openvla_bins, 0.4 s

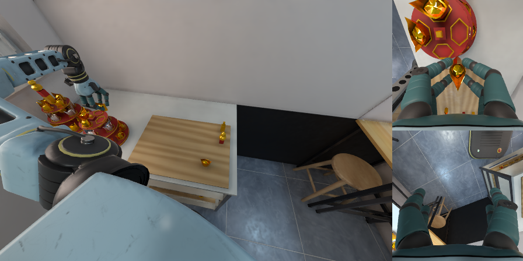R 444 277 208, 0 61 79, -81 -46 36, 112, tips 19 -66 131, 19 66 131, -19 66 131, -19 -66 131. L -453 -120 623, 1 62 79, 22 -77 60, 15, tips 18 15 131, 19 -16 130, -19 -16 131, -19 16 131. Base. Head 36 52. Camera 1396, 0 -62 -79

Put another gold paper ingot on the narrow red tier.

128 128 128 128 128 128 255 128 128 128 128 128 128 128 128 128 128 128 128 98 131 146 129 125 125 32 128 128 128 128 128 128 128 128 128 128 128 128 128 128 128 128 128
